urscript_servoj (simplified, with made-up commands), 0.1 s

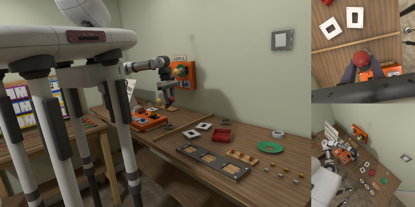R joints -47 103 71 135 65 87 -158, 519 -151 185, -4 -12 -99, -92 38 -1, 33. Torso joints 644. Base. Camera -395 -673 465, 80 54 -26, 53 -84 -13
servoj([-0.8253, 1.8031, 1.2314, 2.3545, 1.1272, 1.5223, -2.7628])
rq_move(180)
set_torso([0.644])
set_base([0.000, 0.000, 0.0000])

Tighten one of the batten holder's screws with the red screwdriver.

servoj([-0.8610, 1.7591, 1.2623, 2.3985, 1.1548, 1.4811, -2.7569])
rq_move(192)
set_base([0.000, 0.000, -0.0001])
